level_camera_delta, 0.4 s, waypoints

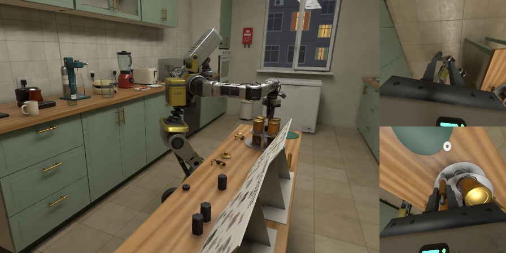R 515 404 1586, -1 100 0, 50 0 -87, 18. L 132 284 2150, 0 100 0, 76 0 -65, 30. Base. Camera 557, 0 29 96, 100 -1 0

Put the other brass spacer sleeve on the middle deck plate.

R500508500500500500512 L500500500500500500500
